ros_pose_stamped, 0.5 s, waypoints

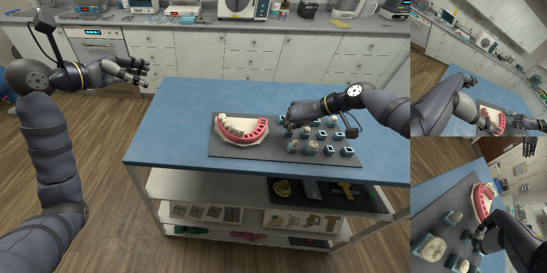R 657 -256 60, 41 1 -91, 0 100 0, 3, tips 15 34 125, 16 60 126, 6 44 67, -10 40 60, -21 40 54. L 567 210 289, 26 -90 -35, -96 -29 5, 96, tips 15 12 123, 21 -106 124, 4 -106 125, -13 -107 122, -28 -104 102. Camera 131 8 524, 69 7 -72, 10 -100 0
right_pose: {position: {x: 0.6573, y: -0.2560, z: 0.0596}, orientation: {x: -0.001, y: 0.978, z: 0.003, w: 0.209}}
right_gripper: {position: 0.0032}
right_thumb: {thumb_x: 0.0154, thumb_y: 0.0337, thumb_z: 0.1246}
right_index: {index_x: 0.0159, index_y: 0.0598, index_z: 0.1256}
right_middle: {middle_x: 0.0063, middle_y: 0.0441, middle_z: 0.0674}
right_ring: {ring_x: -0.0100, ring_y: 0.0399, ring_z: 0.0600}
right_little: {little_x: -0.0214, little_y: 0.0399, little_z: 0.0544}
left_pose: {position: {x: 0.5670, y: 0.2103, z: 0.2894}, orientation: {x: 0.668, y: -0.476, z: 0.447, w: 0.357}}
left_gripper: {position: 0.0960}
left_thumb: {thumb_x: 0.0150, thumb_y: 0.0120, thumb_z: 0.1231}
left_index: {index_x: 0.0211, index_y: -0.1056, index_z: 0.1242}
left_middle: {middle_x: 0.0040, middle_y: -0.1062, middle_z: 0.1253}
left_ring: {ring_x: -0.0126, ring_y: -0.1069, ring_z: 0.1215}
left_little: {little_x: -0.0281, little_y: -0.1044, little_z: 0.1022}

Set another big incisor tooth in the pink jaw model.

right_pose: {position: {x: 0.6532, y: -0.2461, z: 0.1278}, orientation: {x: 0.042, y: 0.977, z: -0.010, w: 0.209}}
right_gripper: {position: 0.0000}
right_thumb: {thumb_x: 0.0161, thumb_y: 0.0445, thumb_z: 0.1207}
right_index: {index_x: 0.0177, index_y: 0.0479, index_z: 0.1217}
right_middle: {middle_x: 0.0064, middle_y: 0.0452, middle_z: 0.0632}
right_ring: {ring_x: -0.0100, ring_y: 0.0418, ring_z: 0.0561}
right_little: {little_x: -0.0217, little_y: 0.0419, little_z: 0.0508}
left_pose: {position: {x: 0.5665, y: 0.2105, z: 0.2897}, orientation: {x: 0.668, y: -0.476, z: 0.447, w: 0.357}}
